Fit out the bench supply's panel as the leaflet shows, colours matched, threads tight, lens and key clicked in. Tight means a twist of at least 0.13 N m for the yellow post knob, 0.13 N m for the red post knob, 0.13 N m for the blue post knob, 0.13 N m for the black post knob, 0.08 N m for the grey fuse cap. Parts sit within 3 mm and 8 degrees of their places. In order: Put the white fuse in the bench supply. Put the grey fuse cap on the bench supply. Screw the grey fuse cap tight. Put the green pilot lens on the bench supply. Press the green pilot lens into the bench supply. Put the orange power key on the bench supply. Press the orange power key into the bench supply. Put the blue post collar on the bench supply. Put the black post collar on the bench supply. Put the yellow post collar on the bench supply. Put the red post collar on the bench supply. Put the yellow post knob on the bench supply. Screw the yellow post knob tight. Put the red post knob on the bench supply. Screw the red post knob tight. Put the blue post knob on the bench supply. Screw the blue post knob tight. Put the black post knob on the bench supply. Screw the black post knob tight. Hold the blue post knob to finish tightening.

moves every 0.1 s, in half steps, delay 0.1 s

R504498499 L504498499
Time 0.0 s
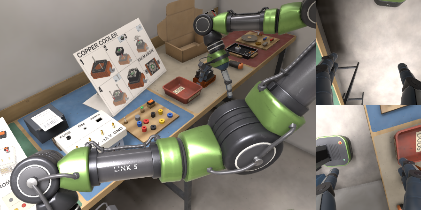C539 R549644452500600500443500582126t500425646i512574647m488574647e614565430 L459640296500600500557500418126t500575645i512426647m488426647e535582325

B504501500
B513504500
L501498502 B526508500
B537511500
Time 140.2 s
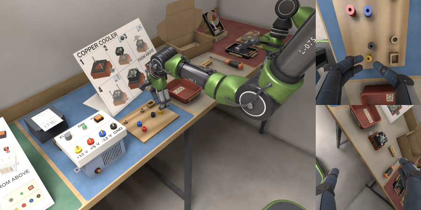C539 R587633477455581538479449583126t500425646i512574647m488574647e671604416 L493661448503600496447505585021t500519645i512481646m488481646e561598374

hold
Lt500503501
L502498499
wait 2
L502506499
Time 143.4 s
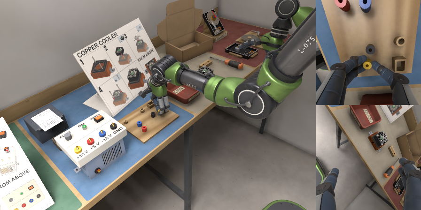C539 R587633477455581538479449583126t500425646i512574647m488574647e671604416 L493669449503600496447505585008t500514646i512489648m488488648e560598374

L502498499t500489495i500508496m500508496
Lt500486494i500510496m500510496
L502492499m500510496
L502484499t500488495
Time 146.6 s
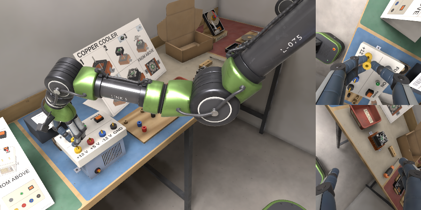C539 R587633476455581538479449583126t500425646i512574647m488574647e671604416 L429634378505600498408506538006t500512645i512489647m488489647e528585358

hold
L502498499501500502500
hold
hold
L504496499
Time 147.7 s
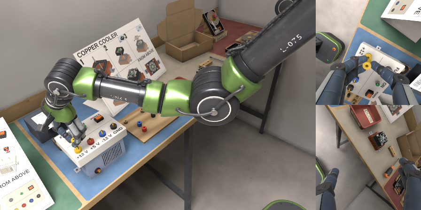C539 R587633476455581538479449583126t500425646i512574647m488574647e671604416 L429635378506600498408507538006t500512645i512489647m488489647e528585359

L502508499
L502508499
L502508499
L504508499
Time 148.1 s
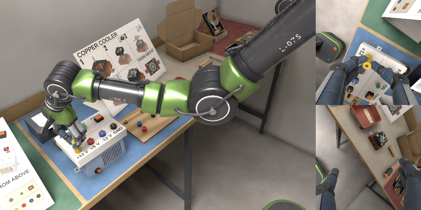C539 R587633476455581538479449583126t500425646i512574647m488574647e671604416 L429636378508600498408508538006t500512645i512489647m488489647e527584359

L504508500
L504508500
L504510500
L502508499
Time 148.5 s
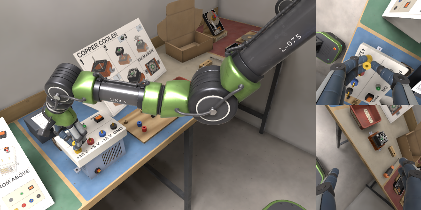C539 R587633476455581538479449583126t500425646i512574647m488574647e671604416 L430638378508600498408508538006t500512645i512489647m488489647e527584359

hold
hold
hold
L504498499500512504500
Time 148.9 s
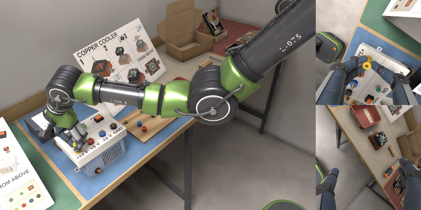C539 R587633477455581538479449583126t500425646i512574647m488574647e671604416 L430639378508600498408508538006t500512645i512490647m488489647e527584359

L504496499500528506500
L506496500500566506500
L506496500501602504500
L506496500501632502500
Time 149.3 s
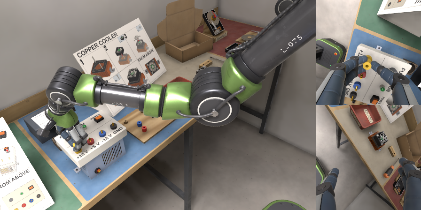C539 R587633477455581538479449583126t500425646i512574647m488574647e671604416 L430639378505600496421506561006t500513645i512490647m488490646e527585357

L506496500500646500500
L506496500502650499500
L506496500502652499500
L506496500504652499500
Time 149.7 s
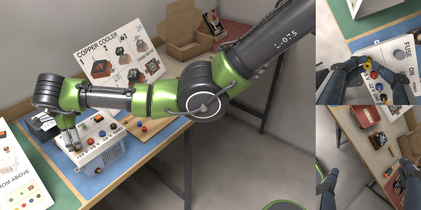C539 R587633477455581538479449583126t500425646i512574647m488574647e671604416 L430639379501600493487507599006t500513645i512490646m488490646e518577356

L506496498504644499500
L506494498504606499500
hold
L504496499502526499500
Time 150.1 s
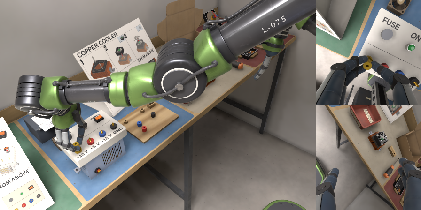C539 R587633477455581538479449583126t500425646i512574647m488574647e671604416 L430639379497600495545506589006t500513645i512490646m488490646e509567357

hold
hold
hold
L504496500491494504500t500491497i500507497m500507497
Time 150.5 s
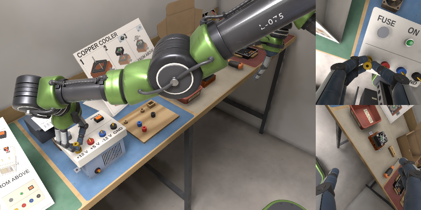C539 R587633476455581538479449583126t500425646i512574647m488574647e671604416 L430639379497600496551505586006t500513645i512490646m488490646e507564357

L504498500482484509500t500497499i500502499m500502499
L503498503478452509500t500501500i500499500m500499500
L501498504480420508500t500502500i500498500m500498500
L501498502484394504500t500503500i500497500m500497500
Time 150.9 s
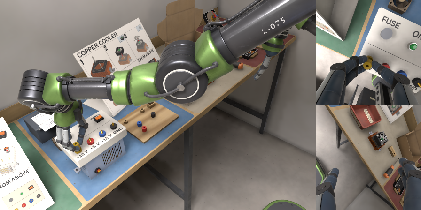C539 R587633476455581538479449583126t500425646i512574647m488574647e671604416 L430639379495599485534515593010t500515646i512489647m488488647e512570359

L498500501488382503500t500504500i500495500m500496500
L498500501491378499500t500505500i500492500m500494500
L498498501493376499500t500505500i500494500
L498498501496376500500t500501500m500497500
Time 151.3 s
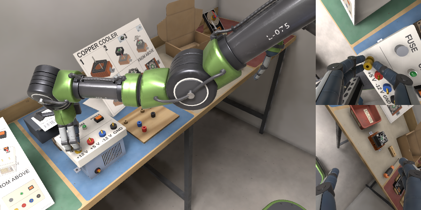C539 R587633476455581538479449583126t500425646i512574647m488574647e671604416 L430640378507598479472522593021t500520646i512483646m488483647e516574360

L499496498496376501500i500499500
L499496498499376503500
L499496498501382502500
L499498498501414502500
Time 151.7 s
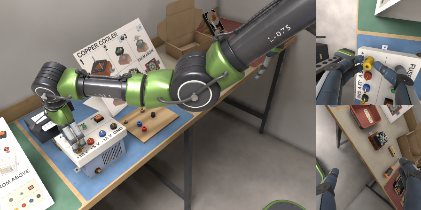C539 R587633477455581538479449583126t500425646i512574647m488574647e671604416 L430639378519597487420523555021t500520646i512481647m488482647e518577361

L500498500501450502500
hold
hold
hold
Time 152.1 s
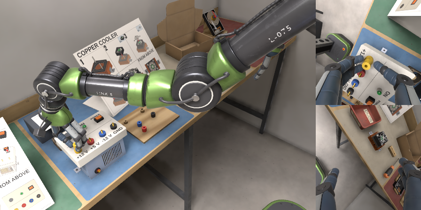C539 R587633476455581538479449583126t500425646i512574647m488574647e671604416 L429640378521597492410522537021t500520646i512481647m488482647e519577361

hold
hold
hold
L506496498
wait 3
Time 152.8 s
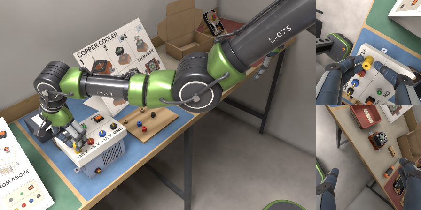C539 R587633476455581538479449583126t500425646i512574647m488574647e671604416 L429639378521597492410522537021t500520646i512481647m488482647e519577361

hold
L504498500500502500500t500495500i500505500m500505500
L504498500500504500500
L504498500500508500500t500495500i500505500m500505500
L503498501500512500500t500495500i500505500m500506500
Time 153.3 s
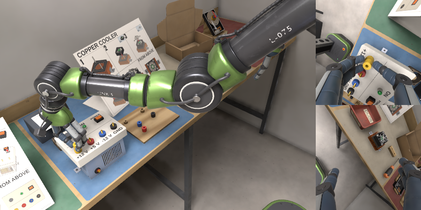C539 R587633476455581538479449583126t500425646i512574647m488574647e671604416 L430639378521597491410522537015t500517646i512484647m488485647e519577361

L504498500500524500500t500499500i500505500m500505500
L505498502500540500500i500505500m500506500
L507498501500574500500t500498499i500501499m500502499
L508498503500606500500t500492497i500503498m500504498
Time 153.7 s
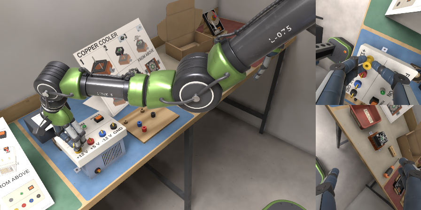C539 R587633476455581538479449583126t500425646i512574647m488574647e671604416 L430639378520597489415523547010t500515646i512489647m488489647e519577361

L508498503500632500500t500487495i500506497m500506497
L508496503500644500500t500484493i500509496m500508496
L510496503502650499500t500485494
L511496500502650499500
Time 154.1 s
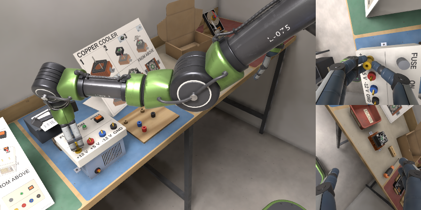C539 R587633477455581538479449583126t500425646i512574647m488574647e671604416 L430640379510597479458523587007t500514645i512489646m488490646e518576360

L513494499502650499500t500487495m500508497
L512494497502650499500
L511496496501652497500
L509496494499652498500
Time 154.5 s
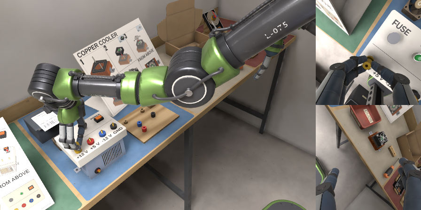C539 R587633476455581538479449583126t500425646i512574647m488574647e671604416 L431640379489597479543523587006t500513645i512489646m488490646e514572361

L509494494499650498500
L508494493499650498500
L505494491499650498500
L505496491499650498500
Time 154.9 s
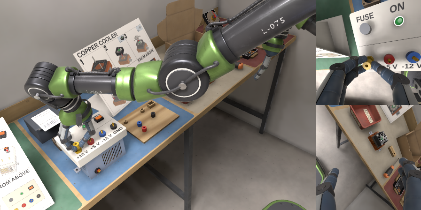C539 R587633477455581538479449583126t500425646i512574647m488574647e671604416 L431640378478597491590523538006t500513645i512489646m488490646e512569362

L503494492499650498500
L503494492497650499500
L501494493497650499500
L500494494498650501500
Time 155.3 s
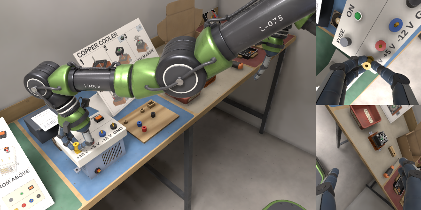C539 R587633476455581538479449583126t500425646i512574647m488574647e671604416 L431640378480597512585523452006t500513645i512489646m488490646e512568363

L498494494498650501500
L499494496498650501500
L499494496498650501500
L497494499498652501500
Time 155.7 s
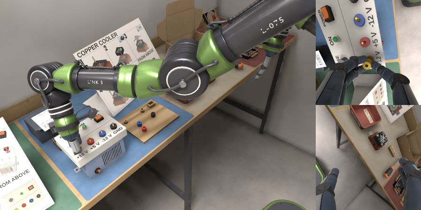C539 R587633476455581538479449583126t500425646i512574647m488574647e671604416 L430640377492597522534523409006t500513645i512489646m488490646e513570364

L498496501498652501500
L498494501498650501500
L499494503499650503500
L499496503501650502500
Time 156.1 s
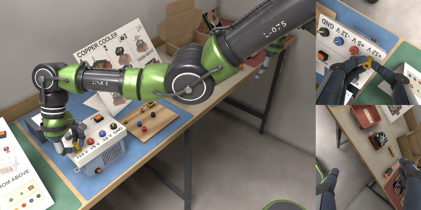C539 R587633476455581538479449583126t500425646i512574647m488574647e671604416 L430640377513597519448523418006t500513645i512489646m488490647e517575363

L501496504501650502500
L501494504501642502500
L503494503501604502500
L503494501501562502500
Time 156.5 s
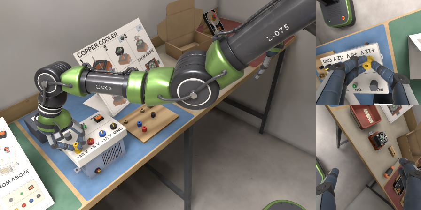C539 R587633477455581538479449583126t500425646i512574647m488574647e671604416 L429640378522597506407523471006t500513645i512489646m488490647e519576362

hold
hold
hold
hold
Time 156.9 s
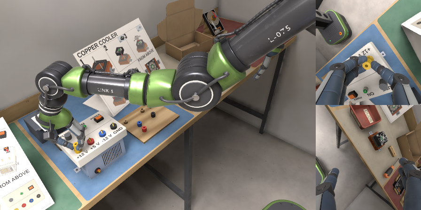C539 R587633477455581538479449583126t500425646i512574647m488574647e671604416 L429640378522597500403522497006t500513645i512489646m488490647e519577362

L504496499500494500500t500491496i500507497m500507497
L506496498500482500500t500497499i500502499m500502499
L505496496500446500500t500501500i500499500m500499500
L507496495500408500500t500502500i500498500m500498500
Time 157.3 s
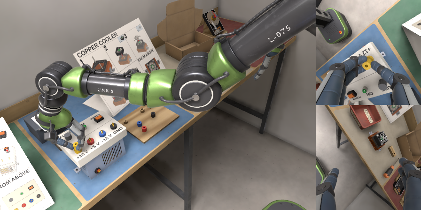C539 R587633477455581538479449583126t500425646i512574647m488574647e671604416 L429640378522597502403522488008t500514646i512489646m488489647e519577362

L506496493500378500500t500503500i500496500m500497500
L508498493500362500500t500504500i500495500m500496500
L509498494500358500500t500504499i500495500m500494499
L507498495498356501500m500495499
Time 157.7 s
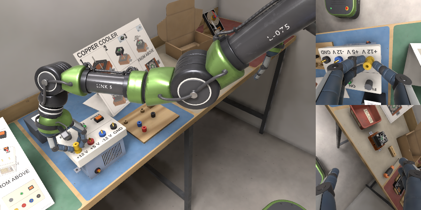C539 R587633476455581538479449583126t500425646i512574647m488574647e671604416 L430640377516597517432523430017t500518645i512484646m488484647e518576363

L507498497498356501500t500501500m500497500
L507496497498356501500
L509498496498356501500i500499500
L510496498499356498500
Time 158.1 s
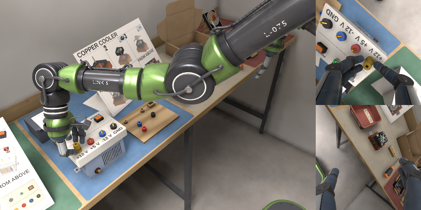C539 R587633476455581538479449583126t500425646i512574647m488574647e671604416 L431640377502597523491523403021t500520645i512482646m488481647e516573364

L508496499499356498500
L509496501499358498500
L508496503499358498500
L508496503499358498500
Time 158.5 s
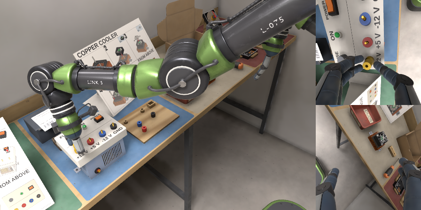C539 R587633476455581538479449583126t500425646i512574647m488574647e671604416 L431640378484597516569523431021t500520645i512482646m488481647e512569364

L508496503499356498500
L508496503500356500500
L506496504500356500500
L506498504502356499500
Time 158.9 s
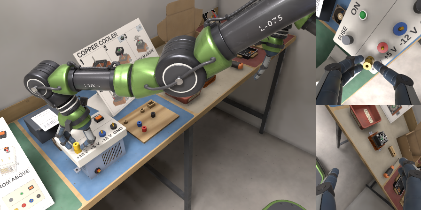C539 R587633476455581538479449583126t500425646i512574647m488574647e671604416 L431640378477597500597523499021t500520645i512482646m488481647e511568363

L503498503502356499500
L501498504502356499500
L501498504502356499500
L500496504502356499500
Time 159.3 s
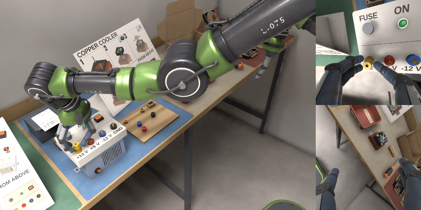C539 R587633476455581538479449583126t500425646i512574647m488574647e671604416 L431640379483597484570523567021t500520645i512482646m488481647e513570361

L499496503502356499500
L499496503502356499500
L498498501503356501500
L498498501501358502500
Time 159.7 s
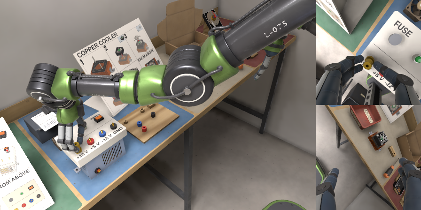C539 R587633476455581538479449583126t500425646i512574647m488574647e671604416 L430640379498597477513523596021t500520645i512482646m488481647e514572361

L497496499501358502500
L499498498501358502500
L499498496501356502500
L499498496501364502500
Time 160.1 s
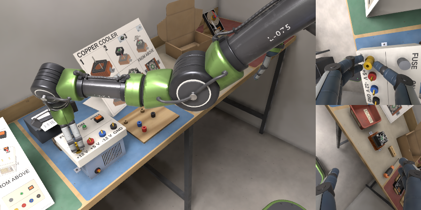C539 R587633476455581538479449583126t500425646i512574647m488574647e671604416 L430640378516597483434523572021t500520645i512482646m488481647e518576360

L499496498501400502500
L500496500501442502500
L501496502
hold
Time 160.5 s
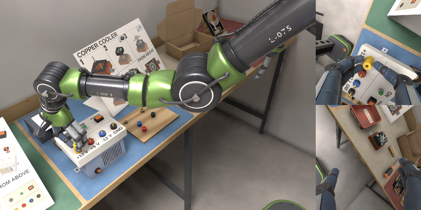C539 R587633476455581538479449583126t500425646i512574647m488574647e671604416 L429640378521597492410523537021t500520645i512482646m488481647e519577361

hold
hold
L504498499500502500500t500496500i500503500m500505500
L504498499500504500500t500495500i500504500
L504498499500508500500t500495500i500504500m500506500
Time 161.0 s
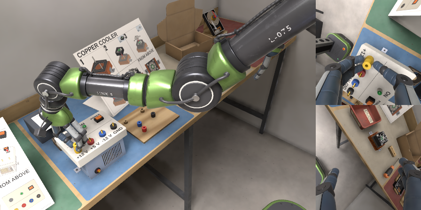C539 R587633476455581538479449583126t500425646i512574647m488574647e671604416 L430640378521597492410523537016t500517645i512483646m488484647e519577361

L504496500500512500500t500495500i500504500m500506500
L504496500500524500500t500501500i500504500m500506500
L505496502500540500500t500501500i500504501m500501500
L507498501500574500500i500505500m500500499
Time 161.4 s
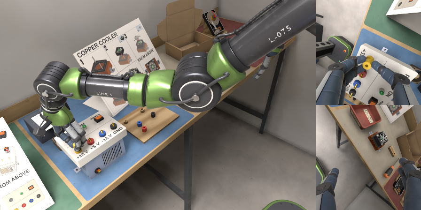C539 R587633476455581538479449583126t500425646i512574647m488574647e671604416 L430640378521597490413523544011t500516646i512487646m488488647e519577361

L508498503501608502500i500505500
L508498503501632502500t500497499i500502499m500503499
L508498503501644502500t500492497i500504498m500507498
L508498503502648499500t500487495i500507497m500510497
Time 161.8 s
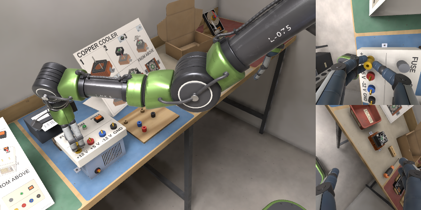C539 R587633476455581538479449583126t500425646i512574647m488574647e671604416 L430640378510597479458523588009t500516646i512489647m488490646e518576360

L510496503502650499500t500486494i500509496m500510496
L511496500502650499500i500509496
L510496498502650499500
L510496498502650499500
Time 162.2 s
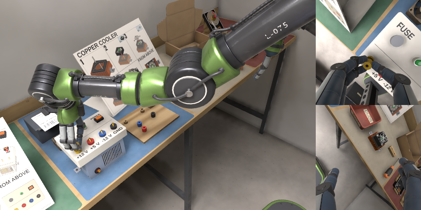C539 R587633477455581538479449583126t500425646i512574647m488574647e671604416 L431640379494597478525523594006t500514645i512490647m488491646e515573360

L509494496499650498500
L509494494499650498500
L509494494499650498500
L506496493499650498500
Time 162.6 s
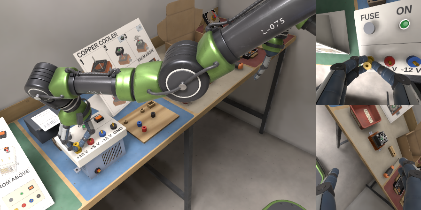C539 R587633477455581538479449583126t500425646i512574647m488574647e671604416 L431640378478597491590523538006t500514645i512490646m488491646e512569362

L506496493499650498500
L506494493499650498500
L503494492499650498500
L501494493499650498500
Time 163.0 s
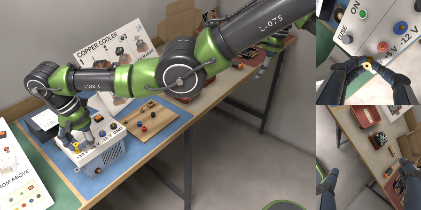C539 R587633476455581538479449583126t500425646i512574647m488574647e671604416 L431640378479597509589523461006t500514645i512490647m488491646e511568363

L501494493499650498500
L500494496498652501500
L500494496498652501500
L499494496498652501500
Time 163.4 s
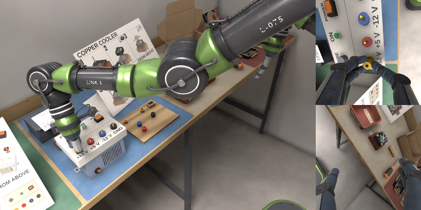C539 R587633477455581538479449583126t500425646i512574647m488574647e671604416 L430640377492597522533523409006t500514645i512490647m488491646e513570364

L499494498498650501500
L497494499498650501500
L498494501499650503500
L498494501499650503500
